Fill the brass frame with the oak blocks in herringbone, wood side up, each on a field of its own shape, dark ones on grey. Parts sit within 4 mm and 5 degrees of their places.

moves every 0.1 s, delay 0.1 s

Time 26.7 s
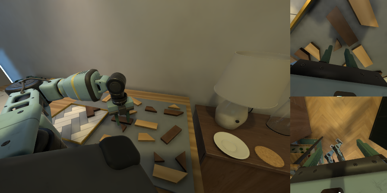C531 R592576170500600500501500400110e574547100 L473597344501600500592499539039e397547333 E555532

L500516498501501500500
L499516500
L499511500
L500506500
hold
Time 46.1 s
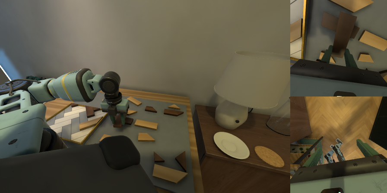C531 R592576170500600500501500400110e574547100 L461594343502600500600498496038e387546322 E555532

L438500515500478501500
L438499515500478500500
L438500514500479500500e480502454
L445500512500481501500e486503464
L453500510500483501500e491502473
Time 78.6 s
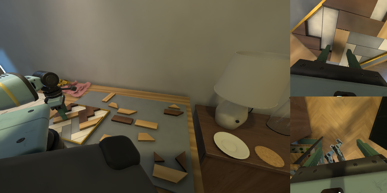C531 R592576170500600500501500400110e574547100 L391596360501600500547500412053e372544287 E555532

L533497519500515500500e507499528
L542500523500519500500e510500535
L548500526500522500500e514501541
L551500527500523500500e518501544
L552500528500523500500e522499545
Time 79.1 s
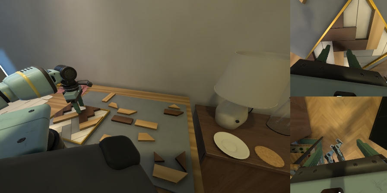C531 R592576170500600500501500400110e574547100 L412594372500600500515500401053e378544307 E555532

L551500528500523500500e525500544
L550501527500523500500e527502541
L545500525500520499500e527502536
L538501521500517499500
L529502516501514500500
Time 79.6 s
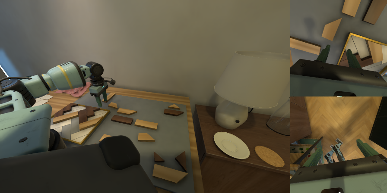C531 R592576169500600500501500400110e573547100 L438594387501600499474499403053e392544328 E555532

L522503511501510500500
L513503507500506500500
L507503504500504500500
L503502502
L501501501
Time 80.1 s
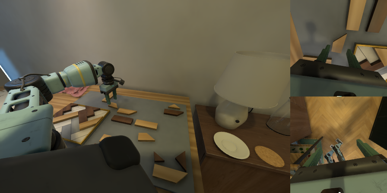C531 R592576169500600500501500400110e573547100 L447596391501600499460500408053e397544333 E555532

hold
hold
hold
L499506500
L498512501
L498515501
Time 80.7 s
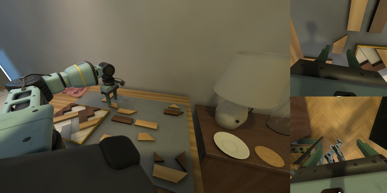C531 R592576169500600500501500400110e573547100 L447598392501600500460500408053e397544333 E555532

L499515500
L500510500
L500505500
L500502500
hold
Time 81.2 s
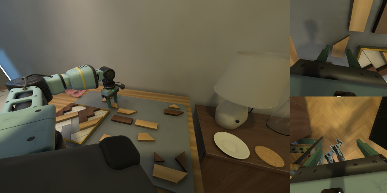C531 R592576169500600500501500400110e573547100 L447603392501600500460500408053e397544333 E555532

hold
L500500500500500500460
L500500500500500500460
L500500500500500500460
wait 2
L500500500500500500461
hold
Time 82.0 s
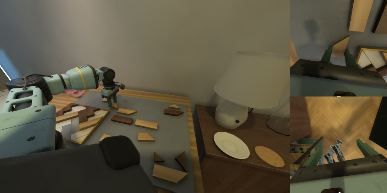C531 R592576169500600500501500400110e573547100 L447603392501600500460500408038e397544333 E555532

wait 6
L500492500
L499484500500499500500
L493478498500496500500
L484477497500492500500
L471484496500487500500e484502484
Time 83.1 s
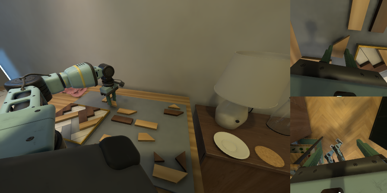C531 R592576169500600500501500400110e573547100 L444596391501600500464500407038e395543331 E555532

L460492494500481500500e480503479
L449498493500476500500
L442499492500473500500
L439500491500471500500
L440500491500472500500e482501473
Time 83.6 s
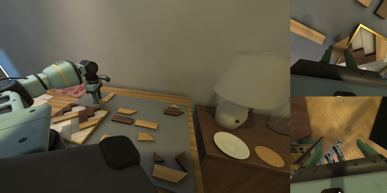C531 R592576170500600500501500400110e573547100 L419593388501600500505500400038e384543317 E555532

L446500492500475500500e486503477
L454501493500478500500
L465502494499483501500
L474503496499488501500
L484503498500492501500
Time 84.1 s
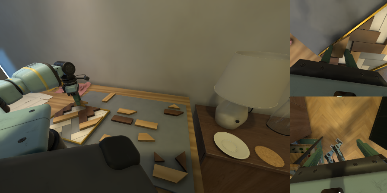C531 R592576169500600500501500400110e574547100 L394593384501600500544499410038e379543308 E555532

L491503499501496500500
L496502499500498500500
L498500500
hold
hold
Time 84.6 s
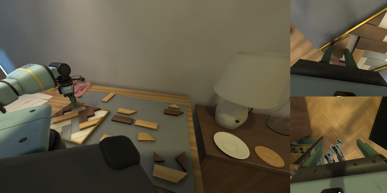C531 R592576169500600500501500400110e573547100 L390594383501600500550500413038e378543308 E555532

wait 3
L500501500
L500503500
L499505500
L499505500
L500505500
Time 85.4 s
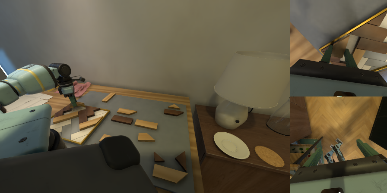C531 R592576169500600500501500400110e573547100 L390596383501600500550499413038e378544307 E555532

L500506500
L500506500
L500505500
L500503500
L500502500
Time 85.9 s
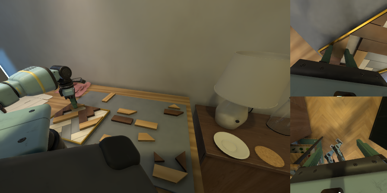C531 R592576169500600500501500400110e573547100 L390599383501600500550499413038e378544307 E555532

hold
hold
L500499500500500500510
L500499500500500500506
L500500500
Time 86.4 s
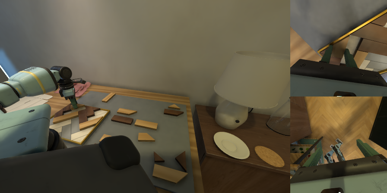C531 R592576169500600500501500400110e573547100 L390599383501600500550499413046e378544307 E555532

hold
hold
hold
L506491505500498500509
L513483510500494500500
L523487517500489500500e510500518
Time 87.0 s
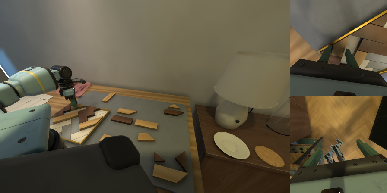C531 R592576169500600500501500400110e574547100 L392596385501600500552500415053e380543310 E555532

L530496524500485500500e515503525
L538500531500482500500e522502534
L544501535500479500500e528501538
L546501535500477501500
L546500535500477501500
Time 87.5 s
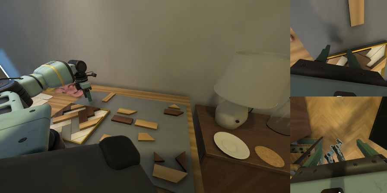C531 R592576169500600500501500400110e574547100 L411594400501600500577499436053e392544328 E555532

L541500532500480500500
L535501527501483500500
L526502521501487500500
L519503515501491500500
L512503509500494500500
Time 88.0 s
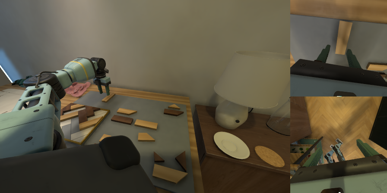C531 R592575169500600500501500400110e573547100 L430595415501600500593499464053e409545342 E555532

L507503506500496500500
L503502503
hold
L500500500
hold
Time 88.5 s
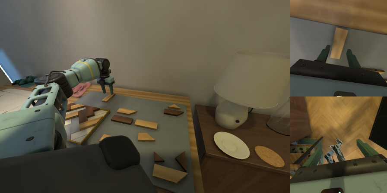C531 R592575169500600500501500400110e574547100 L432596417501600500595499468053e411545343 E555532

hold
L499506501
L498512501501500500500
L498515501
L498515500
L499510500
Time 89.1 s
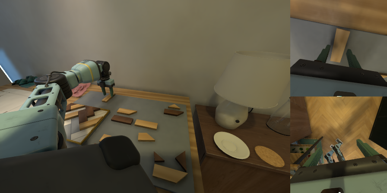C531 R592575169500600500501500400110e574547100 L432601417501600501595500468053e411546343 E555532

L500505500
hold
hold
L500500500500500500460
L500500500500500500460
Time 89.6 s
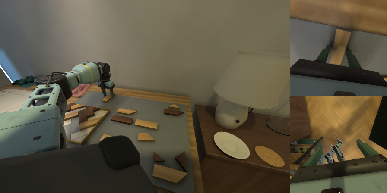C531 R592575169500600500501500400110e573547100 L432603417501600501595499468049e411546343 E555532

L500500500500500500460
L499500500500500500461
hold
hold
hold
L500492500
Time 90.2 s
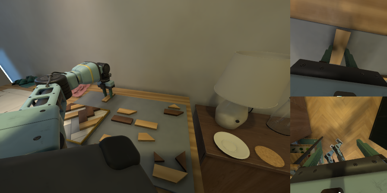C531 R592575169500600500501500400110e573547100 L432603417501600501595499468038e411546343 E555532

L500484499
L495478494500503500500
L489477487500506500500
L481484478500510500500
L473493470500514500500e464500473
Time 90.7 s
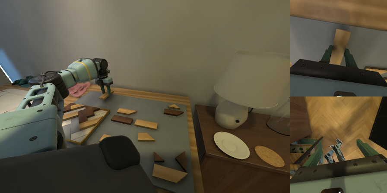C531 R592575169500600500501500400110e573547100 L428593413501600501593500462038e403544338 E555532

L465498462499519499500
L460500455499522499500
L458500452499522500500
L459499453499522500500
L463500459499520500500e474501458
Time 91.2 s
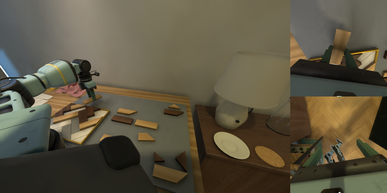C531 R592576170500600500501500400110e574547100 L408593390501600501572500431038e382543315 E555532

L468501465500517500500e480503463
L475502473500514500500e486502471
L482502480499510500500e491501478
L489503487499506500500
L493503493500503500500
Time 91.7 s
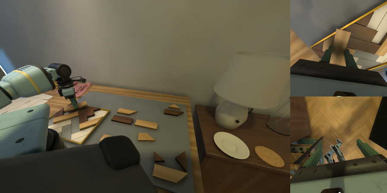C531 R592575169500600500501500400110e574547100 L394594375501600500552500414038e375544300 E555532

hold
L499500499
hold
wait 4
L500501500500501500500
L500503500
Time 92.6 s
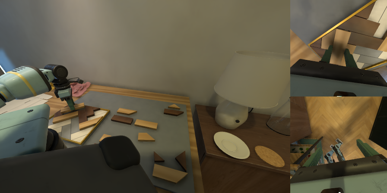C531 R592575169500600500501500400110e574547100 L393594373501600500550500414038e375544299 E555532

L500504500
L500505500
L500506500
L500506500
L500505500
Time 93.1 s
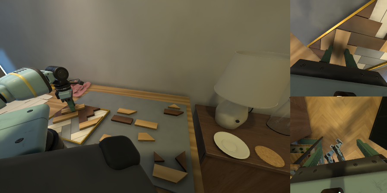C531 R592575169500600500501500400110e574547100 L393597373501600500550500413038e375545299 E555532

L500504500
L500503500
L500502500
hold
hold
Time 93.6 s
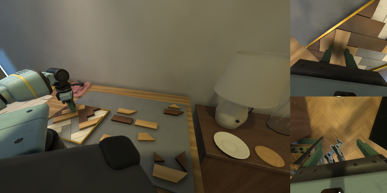C531 R592575169500600500501500400110e574547100 L393599373501600500550500413038e375545299 E555532

L500500500500500500510
L500500500500500500506
hold
hold
hold
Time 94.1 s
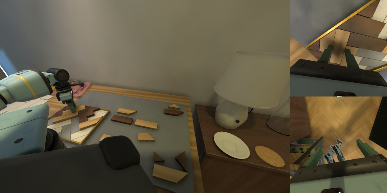C531 R592575169500600500501500400110e573547100 L393599373501600500550500413044e375545299 E555532

hold
L508490500500496500509
L518483501500492500500
L531487503500487500500
L542496505500482500500e507501518
L553500506500478500500e510502523
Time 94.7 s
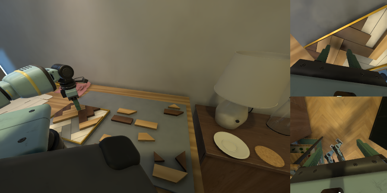C531 R592576170500600500501500400110e574547100 L406594375501600501565500424053e376544304 E555532

L560500506500474500500e514500529
L564500505500472500500e519500535
L564500505500472500500e521500535
L564501506499472500500e526500538
L563500506500472499500e530500538
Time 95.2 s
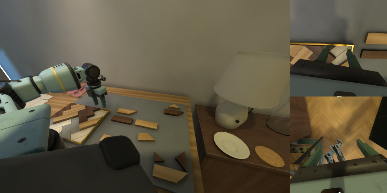C531 R592576169500600500501500400110e574547100 L439594378500600500594500465053e387544322 E555532

L564500506500472499500e534501538
L564500505500472500500e538503537
L564500506500472500500
L564500506500472499500
L564500506501472499500
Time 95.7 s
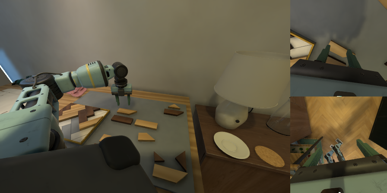C531 R592575169500600500501500400110e573547100 L474594381500600500599500517053e409545342 E555532

L564500505501472500500
L563500505500472500500
L564500505500472499500e557500519
L564501506501472499500e558499514
L563500506501472499500e560498510
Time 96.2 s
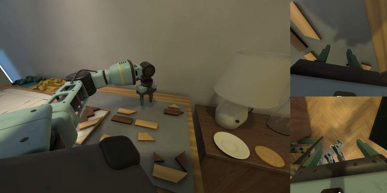C531 R592576170500600500501500400110e574547100 L509594385501600500577499564053e439546354 E555532

L562501505500473500500
L562499506501473500500
L556499505501476499500
L547501504501479499500
L535502504501484499500
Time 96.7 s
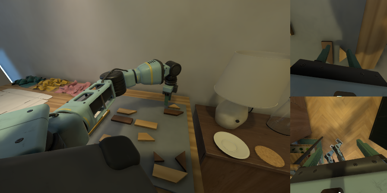C531 R592575169500600500501500400110e573547100 L540594387501600500539500592053e472546353 E555532

L526503503501488499500
L516504503501492500500
L509504502501496500500
L504502501
L502501500
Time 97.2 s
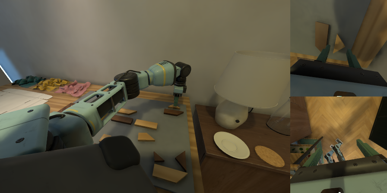C531 R592575169500600500501500400110e573547100 L549595388501600501526499596053e482546350 E555532

L501500500500500500500
hold
L500500500
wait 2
L498503502
L497506503
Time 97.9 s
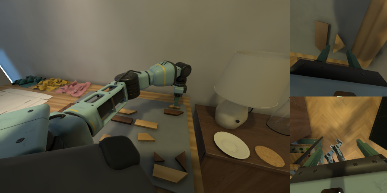C531 R592575169500600500501500400110e573547100 L549596388501600501526499596053e482546350 E555532

L498509503499500501500
L499510502
L500512500
L500512500
L500509500
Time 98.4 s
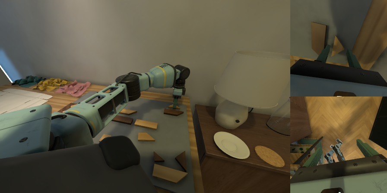C531 R592575169500600500501500400110e573547100 L548601389500600500526500596053e483549350 E555532

L500505501
hold
hold
L500500500500500500460
L500500500500500500460
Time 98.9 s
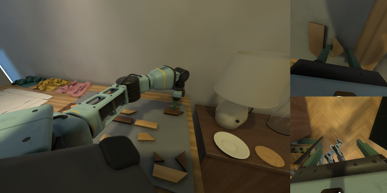C531 R592575169500600500501500400110e574547100 L549603390500600500526500596053e483550350 E555532

L500500500500500500460
L500500500500500500490
L500500500500500500490
L500500500500500500490
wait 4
L500492500e499493500
L499484499e497489501
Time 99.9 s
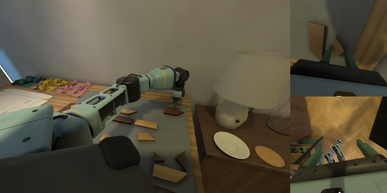C531 R592575169500600500501500400110e573547100 L548602390500600500526500596038e483549350 E555532

L496478495
L492478490
L487481484
L483487479
L484494480
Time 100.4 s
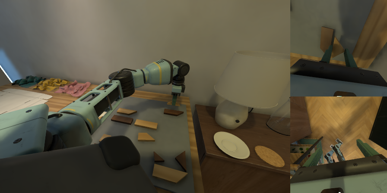C531 R592575169500600500501500400110e573547100 L543592383500600501526499596038e473545353 E555532

L488498484
L493500490
L496500495
L498500498
hold
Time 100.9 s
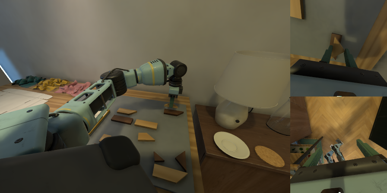C531 R592575169500600500501500400110e573547100 L539591378500600500526500596038e467545354 E555532

hold
hold
B498498499
B492491498
B486483496
B481477494
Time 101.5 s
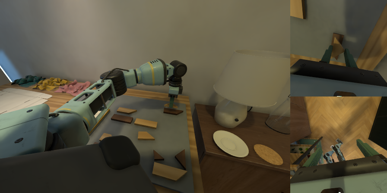C531 R592575169500600500501500400110e574546099 L539592378500600500526500596038e467545353 E555532

B480475493
B482479494
B489487496
L499502502
hold
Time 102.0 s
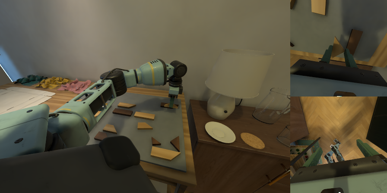C531 R592575170500600501501501400110e574547100 L539591378500600501526499596038e467545355 E555532

hold
hold
hold
hold
hold
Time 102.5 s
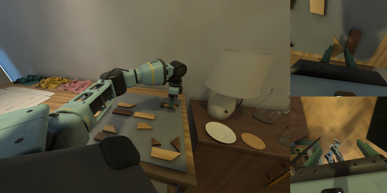C531 R592575169500600500501500400110e574547100 L539591378500600500526500596038e467545354 E555532

L493500498500504500500
L484500495500509500500
L473500491500516500500
L463500488499522500500
L453500486499527500500
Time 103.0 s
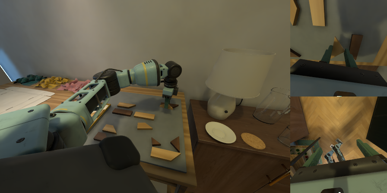C531 R592575169500600500501500400110e573547100 L528591374500600501548499588038e454546355 E555532

L447501484499531500500
L443501482499533501500
L443501481499533501500
L443501481499534500500
L443501482499534500500
